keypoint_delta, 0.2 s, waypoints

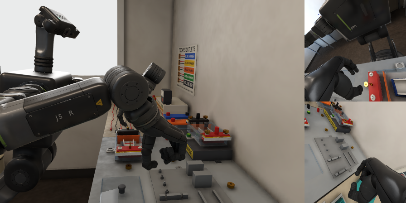R 27 249 480, 0 100 0, 80 0 61, 10, tips 18 29 106, 18 65 108, 6 44 74, -10 40 66, -21 39 60. L -83 260 884, 0 100 0, 82 0 57, 38, tips 15 -20 124, 24 -73 125, 6 -73 125, -10 -40 66, -22 -39 60. Base. Camera 442, 0 19 98, 100 -3 0

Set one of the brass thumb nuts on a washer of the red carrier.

R500500500503501503496501497t500499501i500499500m500500501r500500500l501500499 L499527467506500492497500508t500500500i500500500m500500500r500500500l500500499 B500500500
